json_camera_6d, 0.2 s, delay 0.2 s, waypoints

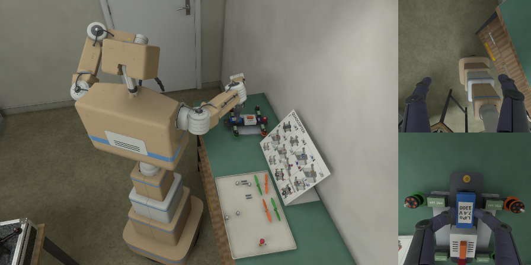R 234 -86 1702, 1 66 75, -8 -75 66, 28, tips 0 -21 145, 0 23 146. L -282 -271 1589, 1 66 75, 94 24 -23, 126, tips 0 75 146, 0 -74 147. Base. Camera 1293, -1 -66 -75
{"right": {"position": [0.234, -0.086, 1.702], "rotation": [-0.997, 0.065, -0.041, -0.076, -0.749, 0.658], "gripper": 0.028, "thumb": [0.000, -0.021, 0.145], "index": [0.000, 0.023, 0.146]}, "left": {"position": [-0.282, -0.271, 1.589], "rotation": [0.332, -0.712, 0.619, 0.943, 0.243, -0.227], "gripper": 0.126, "thumb": [0.000, 0.075, 0.146], "index": [0.000, -0.074, 0.147]}, "base": [0.000, 0.000, 0.000]}

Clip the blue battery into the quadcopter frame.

{"right": {"position": [0.233, -0.079, 1.709], "rotation": [-0.996, 0.074, -0.044, -0.084, -0.745, 0.662], "gripper": 0.014, "thumb": [0.000, 0.009, 0.130], "index": [0.000, -0.021, 0.121]}, "left": {"position": [-0.283, -0.271, 1.589], "rotation": [0.332, -0.713, 0.618, 0.943, 0.242, -0.227], "gripper": 0.126, "thumb": [0.000, 0.075, 0.146], "index": [0.000, -0.074, 0.147]}, "base": [0.000, 0.000, 0.000]}
